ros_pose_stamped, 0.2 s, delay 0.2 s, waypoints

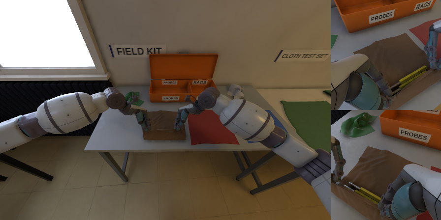R 614 -73 887, -48 37 -79, 87 22 -43, 0, tips 19 52 154, 31 60 154, 5 64 156. L 607 109 887, -50 -36 -79, -87 22 45, 0, tips 21 -52 152, 30 -68 155, 6 -64 153. Base. Head 0 45. Camera 195 0 1449, 71 0 -71, 0 -100 0
right_pose: {position: {x: 0.6139, y: -0.0729, z: 0.8873}, orientation: {x: -0.625, y: -0.710, z: 0.022, w: 0.322}}
right_gripper: {position: 0.0000}
right_thumb: {thumb_x: 0.0194, thumb_y: 0.0521, thumb_z: 0.1535}
right_index: {index_x: 0.0313, index_y: 0.0604, index_z: 0.1541}
right_middle: {middle_x: 0.0050, middle_y: 0.0641, middle_z: 0.1558}
left_pose: {position: {x: 0.6065, y: 0.1086, z: 0.8871}, orientation: {x: 0.625, y: -0.710, z: -0.029, w: 0.325}}
left_gripper: {position: 0.0000}
left_thumb: {thumb_x: 0.0207, thumb_y: -0.0518, thumb_z: 0.1517}
left_index: {index_x: 0.0299, index_y: -0.0684, index_z: 0.1545}
left_middle: {middle_x: 0.0057, middle_y: -0.0645, middle_z: 0.1526}
base: {forward: 0.0000, left: 0.0000, turn_left: 0.000}
head: {pan: 0.001, tilt: 0.786}

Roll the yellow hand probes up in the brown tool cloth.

right_pose: {position: {x: 0.6339, y: -0.0729, z: 0.8773}, orientation: {x: -0.625, y: -0.682, z: 0.071, w: 0.373}}
right_gripper: {position: 0.0005}
right_thumb: {thumb_x: 0.0232, thumb_y: 0.0720, thumb_z: 0.1462}
right_index: {index_x: 0.0293, index_y: 0.0488, index_z: 0.1490}
right_middle: {middle_x: 0.0067, middle_y: 0.0559, middle_z: 0.1515}
left_pose: {position: {x: 0.6265, y: 0.1086, z: 0.8771}, orientation: {x: 0.621, y: -0.683, z: -0.077, w: 0.376}}
left_gripper: {position: 0.0003}
left_thumb: {thumb_x: 0.0231, thumb_y: -0.0649, thumb_z: 0.1466}
left_index: {index_x: 0.0292, index_y: -0.0562, index_z: 0.1497}
left_middle: {middle_x: 0.0060, middle_y: -0.0632, middle_z: 0.1522}
base: {forward: 0.0003, left: -0.0001, turn_left: 0.000}
